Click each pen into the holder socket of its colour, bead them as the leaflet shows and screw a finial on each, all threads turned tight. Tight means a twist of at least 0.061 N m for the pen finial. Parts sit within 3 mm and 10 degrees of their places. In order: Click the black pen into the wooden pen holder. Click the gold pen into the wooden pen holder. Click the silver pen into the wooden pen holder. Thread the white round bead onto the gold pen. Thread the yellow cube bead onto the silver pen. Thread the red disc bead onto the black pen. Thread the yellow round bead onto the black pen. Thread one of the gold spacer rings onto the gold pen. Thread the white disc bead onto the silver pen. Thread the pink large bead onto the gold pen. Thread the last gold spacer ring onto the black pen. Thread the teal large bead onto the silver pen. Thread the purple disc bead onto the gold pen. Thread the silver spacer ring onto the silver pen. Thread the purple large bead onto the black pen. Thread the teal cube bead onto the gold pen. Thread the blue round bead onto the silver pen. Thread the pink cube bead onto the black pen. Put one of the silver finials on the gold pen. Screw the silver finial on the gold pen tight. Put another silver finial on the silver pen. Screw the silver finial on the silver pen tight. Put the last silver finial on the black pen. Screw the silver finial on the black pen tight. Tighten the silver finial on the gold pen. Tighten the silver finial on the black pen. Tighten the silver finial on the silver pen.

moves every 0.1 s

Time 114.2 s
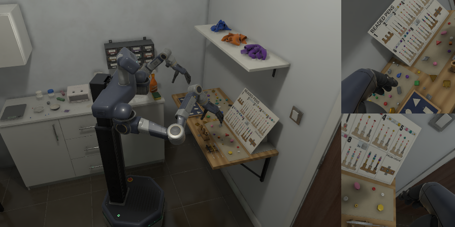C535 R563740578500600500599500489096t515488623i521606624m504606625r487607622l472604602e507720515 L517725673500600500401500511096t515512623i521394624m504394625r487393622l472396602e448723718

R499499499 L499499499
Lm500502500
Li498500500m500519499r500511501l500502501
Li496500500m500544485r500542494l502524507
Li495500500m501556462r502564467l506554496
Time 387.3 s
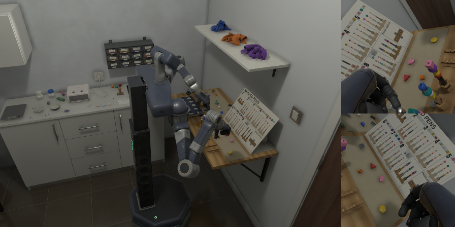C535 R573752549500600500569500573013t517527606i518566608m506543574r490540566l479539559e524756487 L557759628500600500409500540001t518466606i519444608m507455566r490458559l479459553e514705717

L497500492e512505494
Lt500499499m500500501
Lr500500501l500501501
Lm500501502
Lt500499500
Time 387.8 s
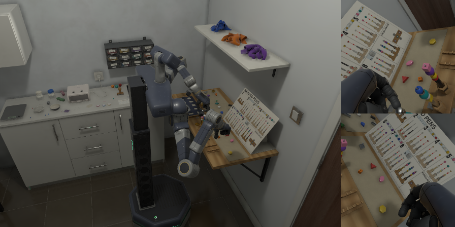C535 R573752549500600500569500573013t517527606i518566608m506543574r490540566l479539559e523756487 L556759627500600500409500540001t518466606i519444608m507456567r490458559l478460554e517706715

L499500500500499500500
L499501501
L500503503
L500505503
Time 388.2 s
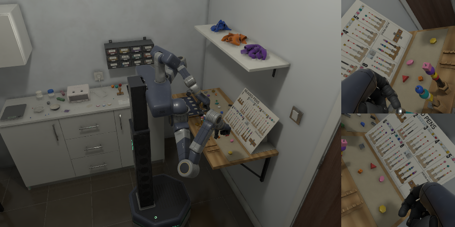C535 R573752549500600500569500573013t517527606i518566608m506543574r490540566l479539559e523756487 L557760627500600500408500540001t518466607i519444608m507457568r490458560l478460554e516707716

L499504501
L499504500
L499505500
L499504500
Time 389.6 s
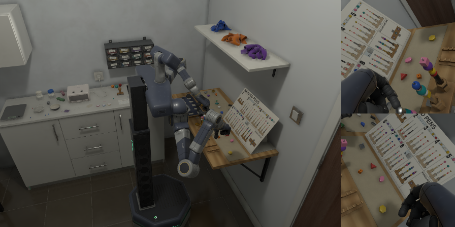C535 R573752549500600500569500573013t517527606i518566608m506543574r490540566l479539559e523756487 L557764628500600500408500540001t518466606i519443607m507457569r490458560l478460555e517709716

Lm500500503r500500503l500500503
Lt501502501m500500503
Lt501501500i499499500r500501502l500500502
Lm500500502r500501502
Lt501499500i500502500l501500501
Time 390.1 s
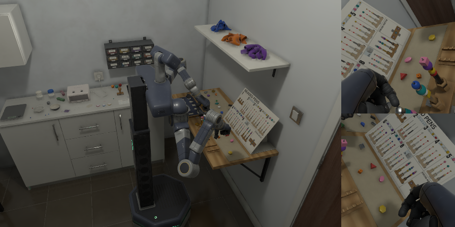C535 R573752549500600500569500573013t517527606i518566608m506543574r490540566l479539559e523756487 L557764628500600500408500540006t519469606i518439608m507457573r490459564l478460558e517710716

Lt501497499i501505499
Lt500494499i501508499m500499501r500500501l501500501
Lt499493498i501508498
hold
Lt499495498m500500501r500500501
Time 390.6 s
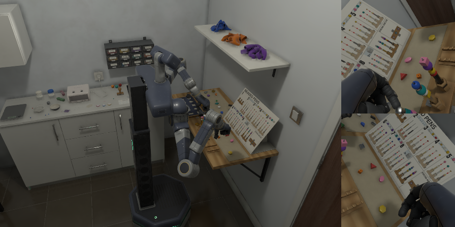C535 R573752549500600500569500573013t517527606i518566608m506543574r490540566l479539559e523756487 L557764628500600500408500540001t518467607i519444608m507456574r490459565l479460559e517710716

Lt499495498l500500501
Lt498495498i502505498
Lt498494498
Lt498494498i503506498
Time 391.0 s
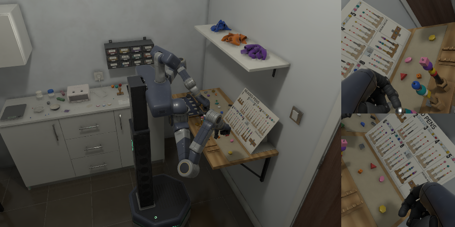C535 R573752549500600500569500573013t517527606i518566608m506543574r490540566l479539559e523756487 L557764628500600500408500540001t516466607i520444608m507456575r490459566l479460560e517710716

Lt498494498
hold
Lt499499499i501501499
Lt499500499i502499499
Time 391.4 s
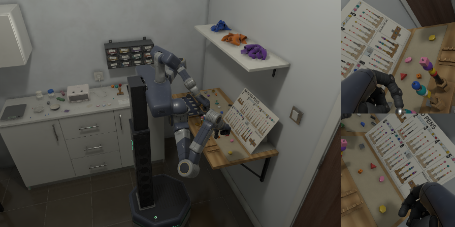C535 R573752549500600500569500573013t517527606i518566608m506543574r490540566l479539559e523756487 L557764628500600500408500540000t513466607i523445608m507456575r490459566l479460560e517709716

Lt498502499i503496499
Lt499502500i501497500
Lt502502500i498497500
Lt506502500i495498500m500500501
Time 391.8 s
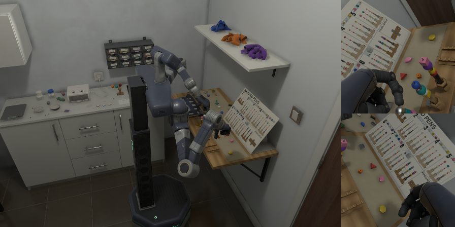C535 R573752549500600500569500573013t517527606i518566608m506543574r490540566l479539559e523756487 L557764628500600500408500540004t512468606i525442608m507456575r490459566l479460560e517710716

Lt507501500i493498500
Lt505500500i495500500
Lt503498500i498503500
Lt501495499i500506499
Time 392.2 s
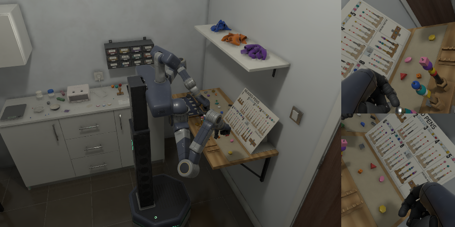C535 R573752549500600500569500573013t517527606i518566608m506543574r490540566l479539559e523756487 L557764628500600500408500540005t519468606i518441608m507456576r490459566l479460560e517710716

Lt500493499i501508498
Lt499494499
hold
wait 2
Lt499495498
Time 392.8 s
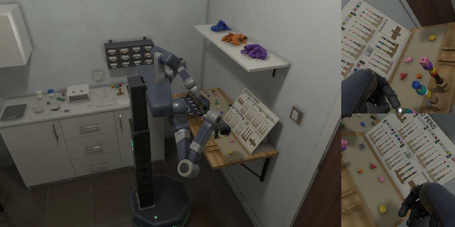C535 R573752549500600500569500573013t517527606i518566608m506543574r490540566l479539559e523756487 L557764628500600500408500540001t518466607i519444608m507456576r490459566l479460560e517710716

hold
hold
Li502505498
hold
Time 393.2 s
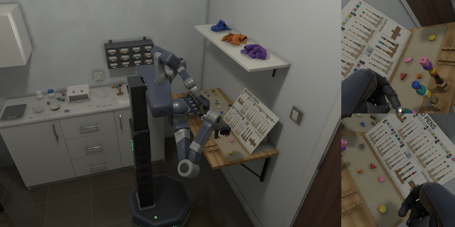C535 R573752549500600500569500573013t517527606i518566608m506543574r490540566l479539559e523756487 L557764628500600500408500540001t517466607i520444608m507456576r490459566l479460560e517710716

Lt500500499i501499500
Lt500502499i500496499
Lt500502499
Lt501502500
